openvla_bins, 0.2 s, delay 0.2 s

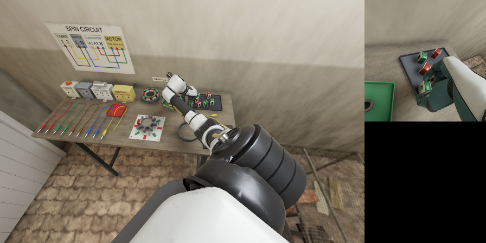R 35 -145 893, -8 52 85, 82 -45 35, 20, tips 15 23 124, 15 72 125, 6 43 74, -10 40 66, -22 39 60. Base. Head -49 52. Camera 685, 0 -61 -79

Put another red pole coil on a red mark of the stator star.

143 121 133 131 131 133 53 128 128 128 128 128 128 128 128 128 128 128 128 128 128 128 128 128 128 128 128
